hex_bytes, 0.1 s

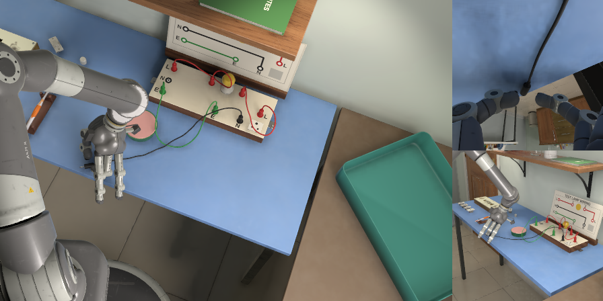R -233 1386 577, -41 86 -30, 48 -7 -87, 24, tips 0 -25 158, 30 124 157, 0 22 160, -30 124 157. Base. Camera 1410, 10 90 42, 99 -11 0

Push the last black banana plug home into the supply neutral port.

814800830800800800D6F800800800800800800800800800800800800800800800
